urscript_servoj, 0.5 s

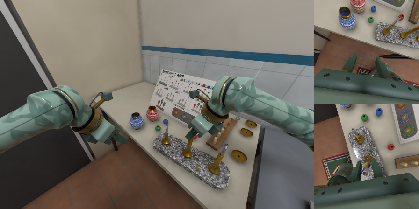R joints 90 52 -59 129 122 -117 -103, 471 -181 156, 28 19 -94, 58 -82 1, 29. L joints 90 40 -61 125 108 -105 -114, 494 88 161, 33 -36 -87, -73 -69 1, 54. Torso joints 208. Base. Head -8 32. Camera 214 -12 462, 84 -12 -53, -14 -99 0
servoj([1.5714, 0.9125, -1.0279, 2.2524, 2.1293, -2.0460, -1.8060]) # right
rq_move(189) # right
servoj([1.5657, 0.7053, -1.0713, 2.1802, 1.8908, -1.8352, -1.9914]) # left
rq_move(131) # left
set_torso([0.208])
set_base([0.000, 0.000, 0.0000])
set_head([-0.1389, 0.5594])

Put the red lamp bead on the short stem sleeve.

servoj([1.6794, 0.9394, -1.0267, 2.2574, 2.2614, -2.0836, -1.7710]) # right
rq_move(128) # right
set_base([0.000, 0.000, -0.0002])
